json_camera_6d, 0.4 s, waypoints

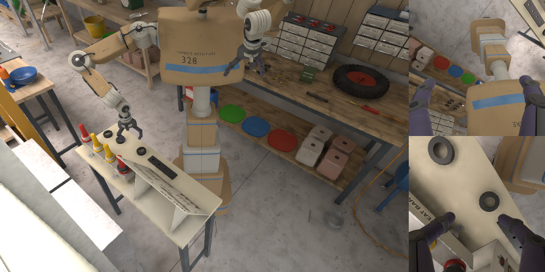R -399 14 1328, -2 68 74, 98 -14 16, 66, tips 0 -42 146, 0 41 146. L 161 -253 975, -3 46 89, -100 3 -5, 126, tips 0 75 146, 0 -74 147. Base. Camera 1962, 2 -68 -73
{"right": {"position": [-0.399, 0.014, 1.328], "rotation": [-0.218, -0.722, 0.657, 0.976, -0.145, 0.164], "gripper": 0.066, "thumb": [0.000, -0.042, 0.146], "index": [0.000, 0.041, 0.146]}, "left": {"position": [0.161, -0.253, 0.975], "rotation": [0.044, 0.890, -0.455, -0.999, 0.026, -0.046], "gripper": 0.126, "thumb": [0.000, 0.075, 0.146], "index": [0.000, -0.074, 0.147]}, "base": [0.000, 0.000, 0.000]}

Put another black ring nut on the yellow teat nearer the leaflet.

{"right": {"position": [-0.366, 0.060, 1.381], "rotation": [-0.226, -0.717, 0.659, 0.974, -0.151, 0.169], "gripper": 0.066, "thumb": [0.000, -0.042, 0.146], "index": [0.000, 0.041, 0.147]}, "left": {"position": [0.161, -0.253, 0.975], "rotation": [0.044, 0.890, -0.454, -0.999, 0.026, -0.047], "gripper": 0.126, "thumb": [0.000, 0.075, 0.146], "index": [0.000, -0.074, 0.147]}, "base": [0.000, 0.000, 0.000]}
